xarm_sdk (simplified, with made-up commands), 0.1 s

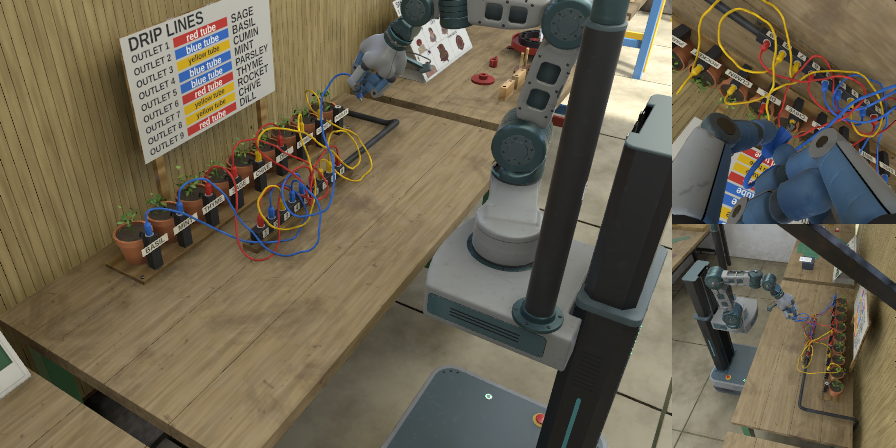R 494 -123 316, 56 2 -83, 16 98 13, 4, tips 0 -23 159, -17 0 123, 0 0 148, 23 0 94. Base. Camera -217 1057 916, 45 -68 -58, -84 -54 -1
arm.set_servo_cartesian([493.8, -123.1, 315.5, 170.9, 33.1, 165.4])
arm.set_gripper_position(19)
arm.move_thumb(0.0, -22.5, 159.2)
arm.move_index(-17.3, 0.0, 122.5)
arm.move_middle(0.0, 0.1, 148.2)
arm.move_ring(22.7, 0.0, 93.9)
base.move(0.0, 0.0, 0.0)

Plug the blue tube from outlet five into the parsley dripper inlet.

arm.set_servo_cartesian([510.9, -179.1, 315.3, 171.4, 39.8, 171.2])
arm.set_gripper_position(0)
arm.move_thumb(0.0, -4.5, 150.2)
arm.move_index(-23.5, 0.0, 112.7)
arm.move_middle(0.0, -11.2, 140.3)
arm.move_ring(23.6, 0.0, 98.4)
